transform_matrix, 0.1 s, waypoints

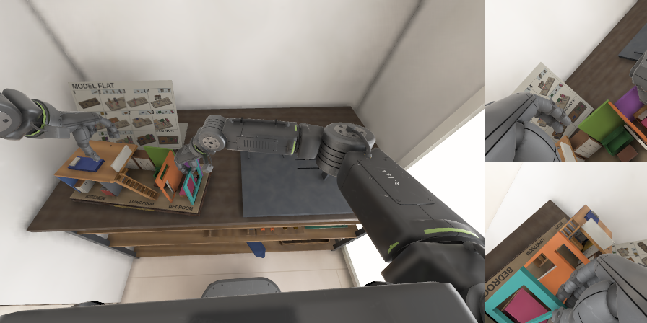R 472 150 164, 4 3 -100, 17 98 4, 1, tips 13 34 104, 20 47 105, 5 47 105, -8 36 47, -18 35 43. L 442 312 328, 0 0 -100, -99 17 0, 60, tips 13 -3 105, 20 -75 105, 5 -75 105, -8 -33 56, -18 -33 50. Base. Camera 129 -2 644, 61 -4 -79, -6 -100 0
right matrix: -0.984 0.170 0.044 0.472 0.171 0.985 0.028 0.150 -0.039 0.036 -0.999 0.164; gripper: 0.001; thumb: 0.013 0.034 0.104; index: 0.020 0.047 0.105; middle: 0.005 0.047 0.105; ring: -0.008 0.036 0.047; little: -0.018 0.035 0.043
left matrix: -0.171 -0.985 -0.001 0.442 -0.985 0.171 0.002 0.312 -0.002 0.001 -1.000 0.328; gripper: 0.060; thumb: 0.013 -0.003 0.105; index: 0.020 -0.075 0.105; middle: 0.005 -0.075 0.105; ring: -0.008 -0.033 0.056; little: -0.018 -0.033 0.050
base: 0.000 0.000 0.000

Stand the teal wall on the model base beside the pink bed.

right matrix: -0.985 0.167 0.040 0.472 0.169 0.985 0.029 0.150 -0.034 0.035 -0.999 0.161; gripper: 0.000; thumb: 0.015 0.051 0.097; index: 0.018 0.039 0.102; middle: 0.004 0.039 0.101
left gripper: 0.059; middle: 0.005 -0.075 0.106; little: -0.018 -0.032 0.050
